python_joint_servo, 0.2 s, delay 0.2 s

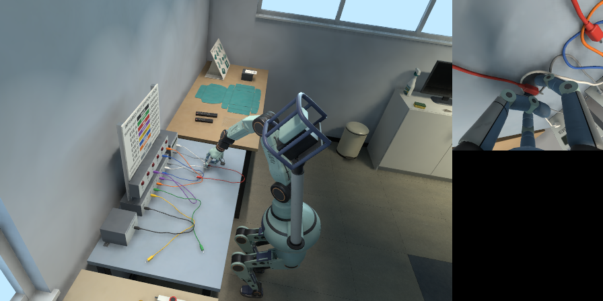R joints 37 12 117 48 31 -81, 425 -231 12, 40 5 -92, 91 10 40, 32, tips 0 27 107, 20 11 146, -19 12 147. Torso joints 104. Base. Camera 212 1174 1236, 6 -79 -61, -98 -16 10
arm.servo_j([0.640, 0.212, 2.041, 0.840, 0.550, -1.415])
arm.gripper.move(0.032)
arm.move_thumb(0.000, 0.027, 0.107)
arm.move_index(0.020, 0.011, 0.146)
arm.move_middle(-0.019, 0.012, 0.147)
torso.move(0.104)
base.move(0.000, 0.000, 0.000)

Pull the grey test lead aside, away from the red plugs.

arm.servo_j([0.647, 0.208, 2.056, 0.852, 0.548, -1.435])
arm.move_middle(-0.019, 0.011, 0.147)
